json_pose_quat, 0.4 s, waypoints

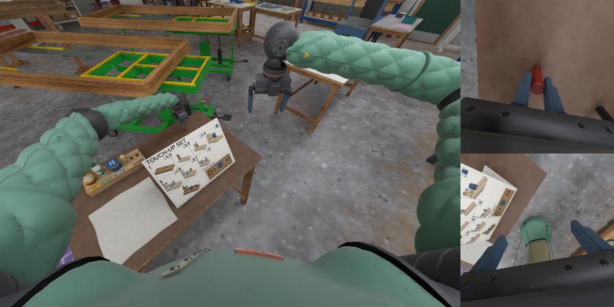R 622 -162 1289, 0 0 -100, 0 -100 0, 110. L 993 290 899, 0 0 -100, -72 -70 0, 21. Base. Head -3 52. Camera 144 -4 1639, 61 -3 -79, -5 -100 0
{"right": {"position": [0.622, -0.162, 1.289], "rotation": [0.001, 1.000, 0.000, -0.001], "gripper": 0.110}, "left": {"position": [0.993, 0.290, 0.899], "rotation": [0.000, -0.921, 0.390, 0.002], "gripper": 0.021}, "base": [0.000, 0.000, 0.000], "head": [-0.049, 0.899]}

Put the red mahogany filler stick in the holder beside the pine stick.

{"right": {"position": [0.621, -0.163, 1.289]}, "left": {"position": [0.970, 0.314, 0.927], "rotation": [0.000, -0.921, 0.390, 0.003], "gripper": 0.016}, "base": [0.000, 0.000, 0.001]}
